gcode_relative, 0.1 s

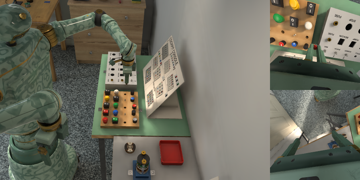R 425 -309 259, 0 0 -100, 0 100 0, 110. L 493 306 77, -1 1 -100, -28 96 1, 13. Base. Camera 763 -707 969, -15 72 -68, 96 26 5

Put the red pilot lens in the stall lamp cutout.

T2 G91 G1 X-3.2 Y21.9 Z0.0 A0.0 B0.0 C0.0 S0.0
